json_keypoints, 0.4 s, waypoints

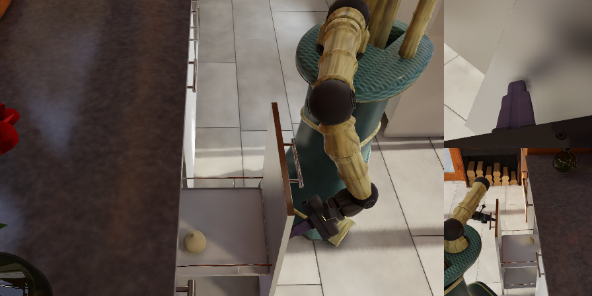R 509 205 211, 73 -43 -53, -7 -82 57, 0. Camera 1060 467 1218, -48 -46 -75, -69 72 1
{"arm": {"points": [421.3, 256.5, 275.2, 509.4, 213.4, 205.5, 508.1, 196.9, 216.8]}}

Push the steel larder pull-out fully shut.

{"arm": {"points": [486.0, 193.5, 274.5, 574.3, 150.9, 204.3, 572.7, 132.4, 217.1]}}
